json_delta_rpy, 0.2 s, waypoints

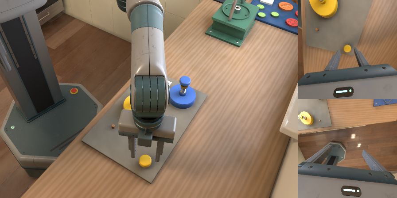R 496 -250 1172, 0 0 -100, 0 -100 0, 128. L 776 -6 928, 0 0 -100, 78 62 0, 56. Camera 1029 -265 1624, -44 44 -78, 68 73 4

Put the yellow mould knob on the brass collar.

{"right": {"position": {"x": 0.0, "y": -0.3, "z": -0.1}, "rotation": {"roll": 0.0, "pitch": -0.1, "yaw": 0.0}}, "left": {"position": {"x": 0.2, "y": 0.2, "z": -11.2}}}
